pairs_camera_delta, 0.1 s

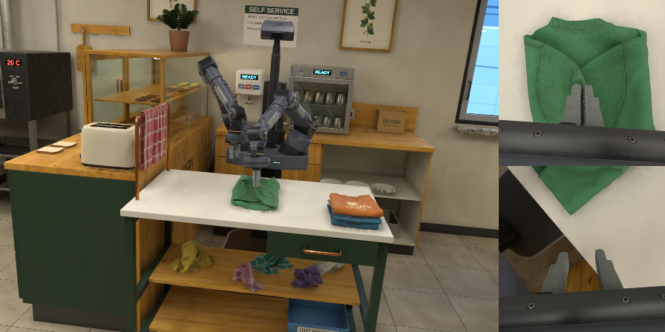R -78 -54 2279, -6 96 27, -62 18 -77, 33. L 31 81 1937, -1 100 -5, -97 0 24, 3. Base. Camera 1452, 6 -96 -27

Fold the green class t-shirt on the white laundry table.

R: position x=+0 y=+0 z=+0 | L: position x=-14 y=+11 z=+4 rotation rx=-0.9 ry=+0.7 rz=-0.1 grip=-3 | base forward=+0 left=+0 turn_left=+0.0
